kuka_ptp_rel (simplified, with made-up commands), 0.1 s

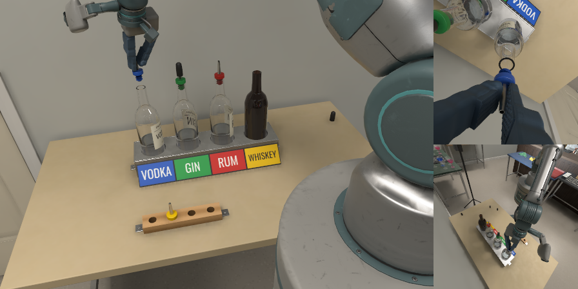R joints -27 48 77 -1 36 10, 693 332 349, 29 14 -95, -31 95 4, 6. Torso joints 364. Base. Camera -203 285 717, 79 -14 -60, -21 -98 -5

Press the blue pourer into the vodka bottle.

PTP_REL {A1 0.00, A2 0.07, A3 -0.11, A4 0.00, A5 0.05, A6 0.00}
GRIP(0.5)
